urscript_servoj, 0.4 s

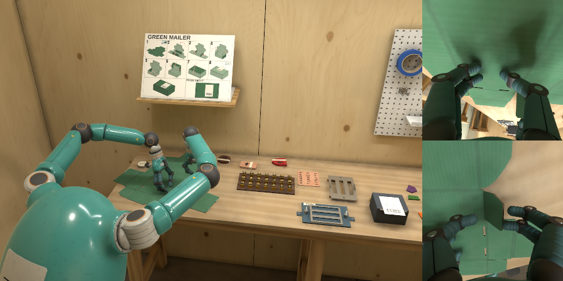R joints 120 44 -73 66 -93 91 -44, 657 -101 872, 13 -3 -99, 4 -100 3, 42, tips 0 -32 129, 12 31 131, -12 22 126. L joints 129 50 -96 85 -59 62 55, 556 3 840, -6 -35 -93, 100 0 -7, 30, tips 0 21 143, 12 -27 144, -12 -25 146. Torso joints 340. Base. Camera -609 -904 1863, 76 44 -47, 49 -87 -2
servoj([2.1004, 0.7609, -1.2770, 1.1512, -1.6215, 1.5946, -0.7648]) # right
rq_move(171) # right
set_thumb([0.000, -0.032, 0.129]) # right
set_index([0.012, 0.031, 0.131]) # right
set_middle([-0.012, 0.022, 0.126]) # right
servoj([2.2488, 0.8682, -1.6721, 1.4753, -1.0267, 1.0842, 0.9545]) # left
rq_move(195) # left
set_thumb([0.000, 0.021, 0.143]) # left
set_index([0.012, -0.027, 0.144]) # left
set_middle([-0.012, -0.025, 0.146]) # left
set_torso([0.340])
set_base([0.000, 0.000, 0.0000])

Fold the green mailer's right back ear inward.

servoj([2.0965, 0.7515, -1.2780, 1.1424, -1.6201, 1.5873, -0.7639]) # right
rq_move(167) # right
set_middle([-0.012, 0.026, 0.131]) # right
servoj([2.2262, 0.8591, -1.6828, 1.4725, -1.0399, 1.0626, 0.9481]) # left
rq_move(185) # left
set_thumb([0.000, 0.025, 0.145]) # left
set_index([0.012, -0.026, 0.146]) # left
set_middle([-0.012, -0.024, 0.146]) # left
set_base([0.000, 0.000, -0.0002])
